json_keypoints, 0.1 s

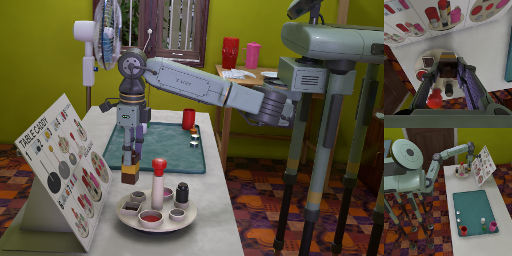R 698 351 962, -1 -1 -100, -24 -97 1, 37. Base. Camera 606 1415 1401, -6 -95 -31, -100 4 7
{"arm": {"points": [698.5, 353.1, 1081.8, 704.6, 379.3, 961.4, 690.8, 323.7, 962.2]}, "base": [0.0, 0.0, 0.000]}

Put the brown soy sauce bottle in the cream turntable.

{"arm": {"points": [695.9, 401.4, 1082.8, 700.6, 424.6, 962.7, 691.2, 377.7, 962.8]}, "base": [-0.1, -0.1, 0.000]}
